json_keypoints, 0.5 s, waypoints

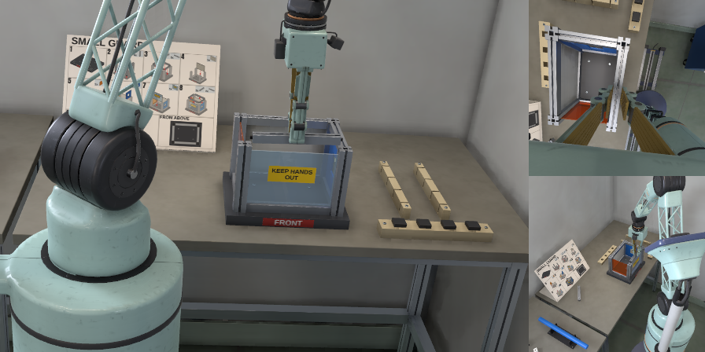R 443 -391 234, 0 -4 -100, -100 1 0, 19. Base. Camera -1125 -116 888, 89 -12 -44, -9 -99 9
{"arm": {"points": [443.4, -386.9, 353.9, 462.5, -391.6, 233.9, 423.7, -391.4, 234.0]}, "base": [0.0, 0.0, 0.000]}

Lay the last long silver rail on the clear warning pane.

{"arm": {"points": [443.2, -387.5, 350.1, 453.1, -392.0, 230.1, 433.0, -391.9, 230.2]}, "base": [0.1, 0.2, 0.000]}
